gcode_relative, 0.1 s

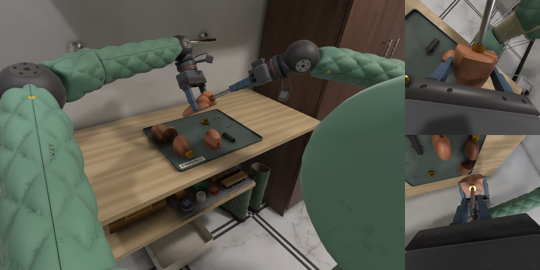R 692 -206 269, 59 58 -56, -57 79 22, 22. L 769 -127 185, -58 -17 -80, -56 80 23, 83. Base. Camera 58 206 546, 77 -37 -52, -41 -91 4

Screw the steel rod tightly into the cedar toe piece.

T1 G91 G1 X0.0 Y-0.3 Z0.1 A-1.2 B-1.2 C1.0 S0.3
T2 G91 G1 X0.0 Y0.0 Z0.0 A0.0 B0.0 C0.0 S73.3
